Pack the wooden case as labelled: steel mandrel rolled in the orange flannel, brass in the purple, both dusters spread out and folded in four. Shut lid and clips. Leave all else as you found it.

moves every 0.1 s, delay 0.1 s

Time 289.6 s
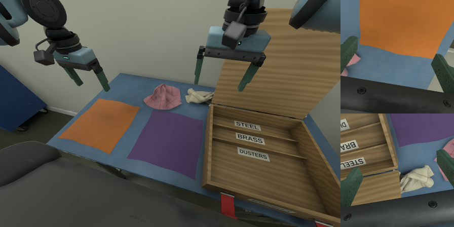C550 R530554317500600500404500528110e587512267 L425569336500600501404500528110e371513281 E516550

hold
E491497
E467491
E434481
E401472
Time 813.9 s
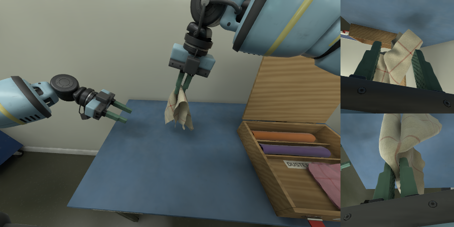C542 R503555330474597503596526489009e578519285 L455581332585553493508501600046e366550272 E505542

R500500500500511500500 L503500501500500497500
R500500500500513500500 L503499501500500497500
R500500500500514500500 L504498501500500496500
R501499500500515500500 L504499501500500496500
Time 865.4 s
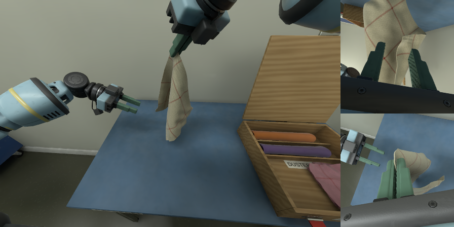C542 R498526335456574551586518548002e588513279 L464575339591541493508500600036e372560278 E505542

hold
hold
hold
hold
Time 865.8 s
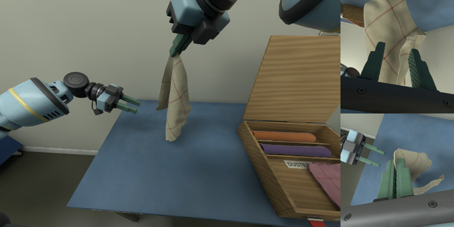C542 R498526335456574551586518548002e588513279 L464575339591541493508500600036e372560278 E505542

hold
hold
L502500500500497499500
L504500500500494499500
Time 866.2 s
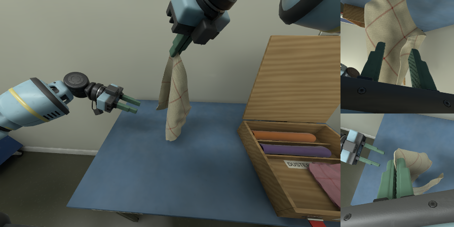C542 R498526335456574551586518548002e588513279 L464575339591541493508500600036e372560278 E505542

L506500500500491498500
L509500500500489498497
L510501501501487498500
L511500501501485498500
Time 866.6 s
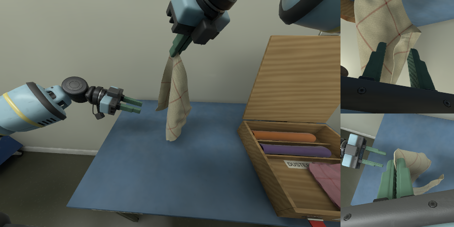C542 R498526335456574551586518548002e588513279 L468575339592538506493500600033e370560275 E505542

L511500501501484497500
L511500502501484497500e494490494
L511502503501484498500e497486498
L511501502501485498500e499481501
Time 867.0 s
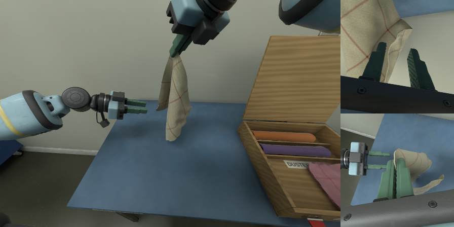C542 R498526335456574551586518548002e588513279 L473576340589534531467499594033e366557272 E505542

L509501501500489498500e501481503
L506499501500493498500e503482504
L505501502500494499500e504484505
R500501500 L506501501500495499497e505486506
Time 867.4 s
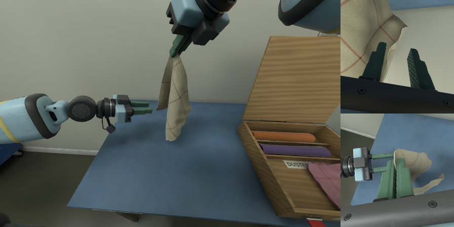C542 R498527335456574551586518548002e588513279 L476577340584532543455500589033e367549274 E505542

L509502501e506494507
L511503503e508503509
L513505506e508508510
L513505508e510509511
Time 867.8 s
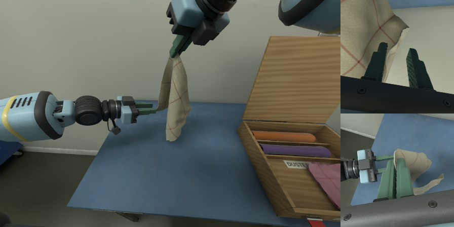C542 R498527335456574551586518548002e588513279 L480578341584531545453500588030e369548276 E505542

L512505509e509507510
L510505508e509506509
L508504506e507504507
L506502505e505502505
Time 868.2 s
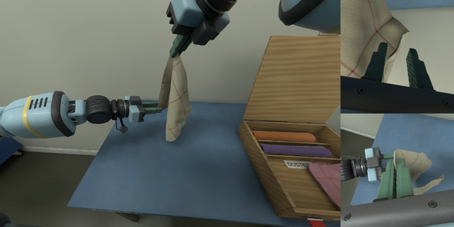C542 R498527335456574551586518548002e588513279 L485580345584531545453500588030e373551281 E505542

L503502503e502503502
Le500502500
hold
hold
hold
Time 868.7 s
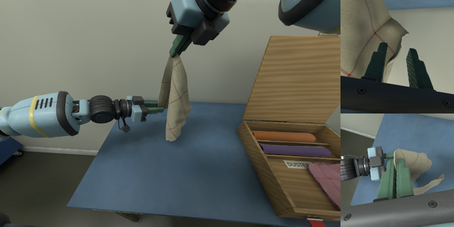C542 R498527335456574551586518548002e588513279 L486580346584531545453500588030e375552282 E505542

hold
hold
hold
L500500500500500500486
hold
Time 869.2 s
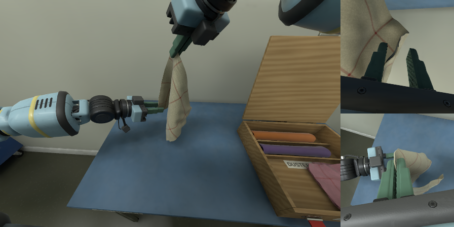C542 R498527335456574551586518548002e588513279 L486580346584531545453500588030e375552282 E505542

hold
hold
L500500500500500500484
hold
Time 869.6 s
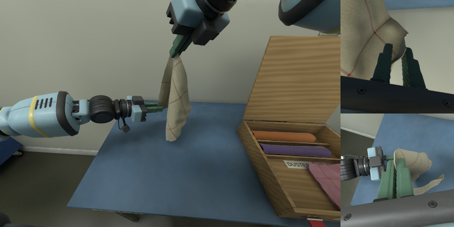C542 R498527335456574551586518548002e588513279 L486580346584531545453500588009e375552282 E505542

hold
hold
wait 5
R502500499501498499500 L498499499499502502500
R503501498501496499500 L494498498498502505500e500475500
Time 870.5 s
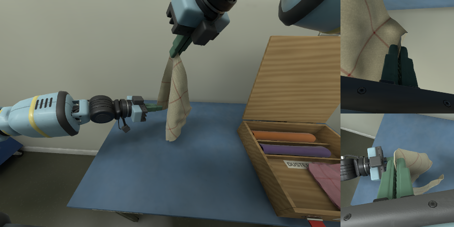C542 R498527335456574551586518548002e588513279 L486581345584532544453500588002e375552282 E505542

R505501497501495499500 L490496499498503507500e498476497
R505502497501495499500 L489497497497504507500e497487496
R505502496502494499500 L488495496497505508500
R506504494502492499500 L485495493496506511500
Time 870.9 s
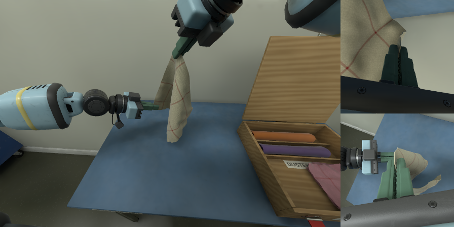C542 R500527333454574549582515554002e590514278 L482579344582541539458499591002e374543281 E505542

R507503493503491499500 L483492492495507513500
R507504492503490499500 L482490490495508514500
R506505491502489499500 L481490489496508514500
R504506490502489500500 L481489488497508514500
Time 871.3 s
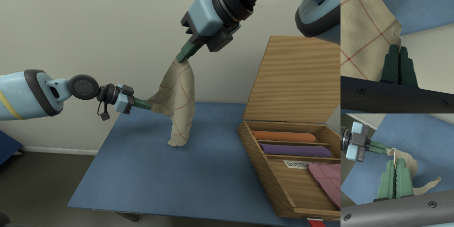C542 R504529329448573545573511568002e597519277 L474575340575561526469497595002e372540278 E505542

R504507489503489500500 L480489486496508514500
R504507488503489500500 L481488484496508514500
R503507487502489500500 L481488483497508515500
R502508487502488500500 L482487483497507515500e502482497
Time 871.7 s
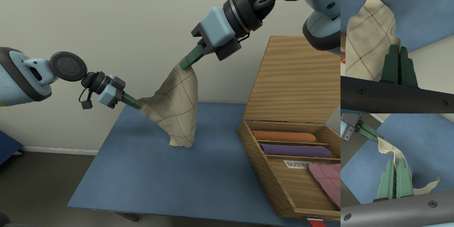C542 R505532325442571540563508578002e601523276 L466570334564575516480497598002e371536277 E505542

R502509486502488500500 L483486482497507515500e503480497
R502510485502488501500 L483485481497507515500
R501510483502487502500 L484485480497507515500
R500511482502487502500 L484484479498507515500
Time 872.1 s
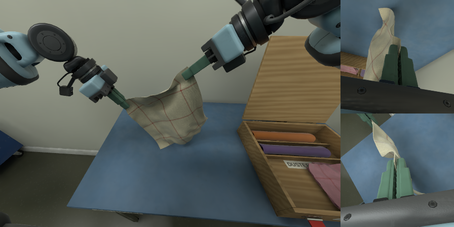C542 R506536319435569531548506588002e605528275 L458565326547588507490497599002e372528275 E505542

R500513480502487501500 L485483478498506515500
R499513479502487501500 L486482477498506515500
R499513480502487502500 L488483476498506514500
R498513479502488502500 L490484476499505513500e505490500
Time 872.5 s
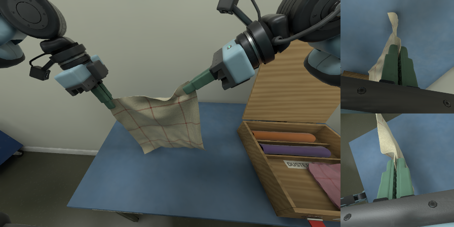C542 R506542309428567519527503596002e610537274 L451556315524597501501499600002e375520274 E505542

R498512479502489502500 L491484476499504511500
R497511479502489502500 L492485478499504510500
R497510482501491501500 L494487480500504509500
R498507486501493501500 L496491485500503506500
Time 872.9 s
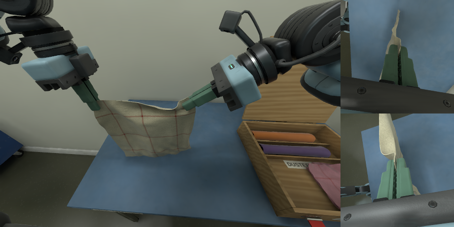C542 R505547300424565509513500599002e612543273 L448550305509600500507500600002e376516273 E505542

R498505490500495501500 L497494489500502504500
R499503495e501500499
Re501498499
L500500500
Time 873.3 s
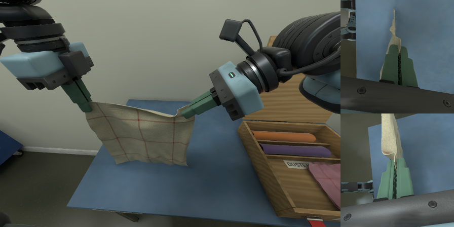C542 R504548298423564506508501600002e613543272 L447548302505600500508500600002e376514273 E505542

hold
hold
hold
hold
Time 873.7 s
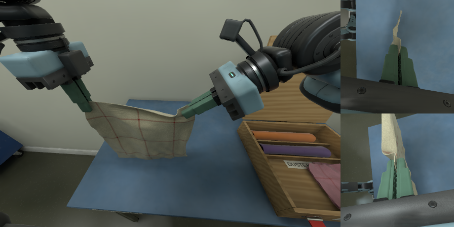C542 R504548298423564506508501600002e613543272 L447548302505600500508500600002e376515273 E505542

hold
hold
hold
hold
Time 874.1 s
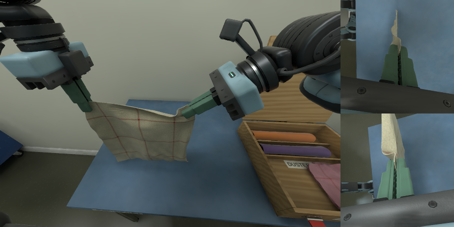C542 R504548298423564506508501600002e613543272 L447548302505600500508500600002e376515273 E505542

hold
hold
hold
hold
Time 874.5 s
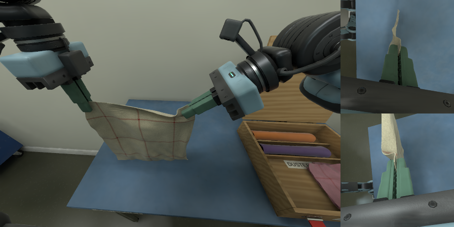C542 R504548298423564506508501600002e613543272 L447548302505600500508500600002e376515273 E505542

hold
hold
hold
hold
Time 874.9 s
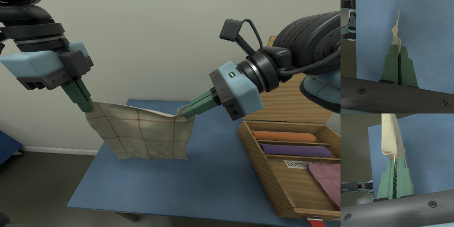C542 R504548298423564506508501600002e613543272 L447548302505600500508500600002e376515273 E505542

hold
hold
hold
hold
hold
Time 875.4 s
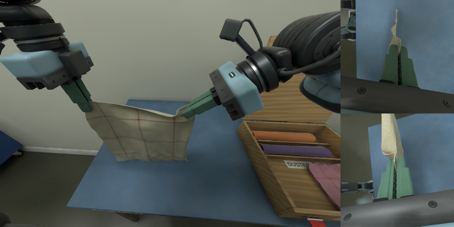C542 R504548298423564506508501600002e613543272 L447548302505600500508500600002e376515273 E505542

hold
hold
hold
hold
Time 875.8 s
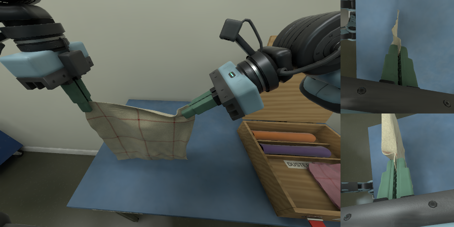C542 R504548298423564506508501600002e613543272 L447548302505600500508500600002e376515273 E505542

R500501497 L500500496
R500502493 L499500492
R500503490 L498501491
R501506491 L498503492
R501511497500500499500 L499509496e497510503
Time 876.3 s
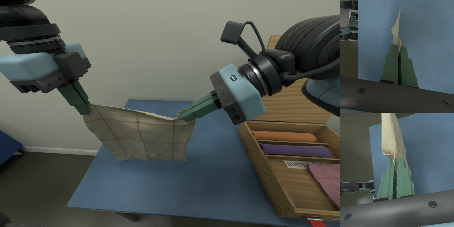C542 R504549294423564506508500600002e614544271 L446549299505600500508500600002e375515271 E505542

R501516503500500498500 L500514502
R501519508 L500519509
R501521512500499499500 L501522513
R502523518500500499500 L501523518
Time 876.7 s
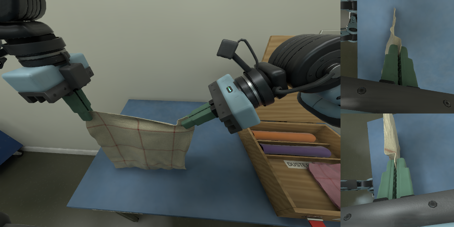C542 R505556296424565506508500600002e614548271 L446555301505600499508500600002e374520274 E505542

R502524523500500498500 L501523523
R503524527 L502524527
R503524528e495510504 L502524528e508507511
R503525527500500499500 L502524527e508506510
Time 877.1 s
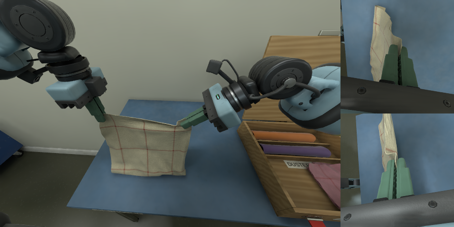C542 R505566307426566506508501600002e612553273 L447566311505600499508501600002e377524279 E505542

R503525526 L501524526
R502525526 L501525526
R502525526501500499500 L502524527
R503525526 L502524527
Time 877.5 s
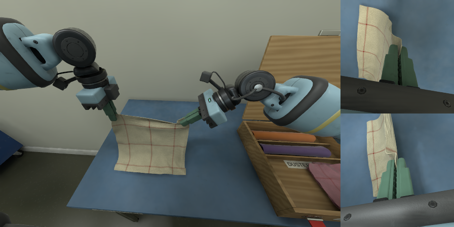C542 R506576317426567505508501600002e610557275 L448575322506600499508500600002e380528282 E505542

R503524526500500499500 L502525526
R503524526 L501525525
R503524526500500498500 L501524526e513507511
R503524525 L502524526
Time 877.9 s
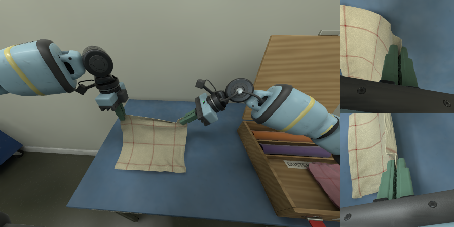C542 R507586328426567505507500600002e605562277 L449585333506600499508500600002e384533287 E505542

R503524525 L502523526501500501500
R503524525500501499500 L501523525
R503522524 L501522524
R502521522500500498500 L501521523
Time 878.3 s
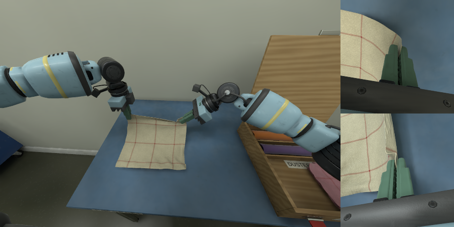C542 R508596339427569505508501600002e599567280 L450595344505600499508500600002e391537292 E505542

R502519522 L501519522
R502518521 L501517521
R503516519501500499500 L501516519
R503513517501500498500 L501513517
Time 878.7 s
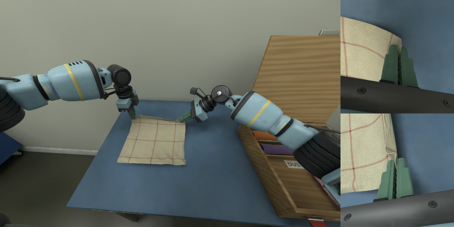C542 R509605349428569505508501600002e591570283 L451604354505600499508500600002e397542297 E505542

R502510515 L500510516e514504506
R501507513 L500507513
R502505510 L500504511
R502503507 L500502508
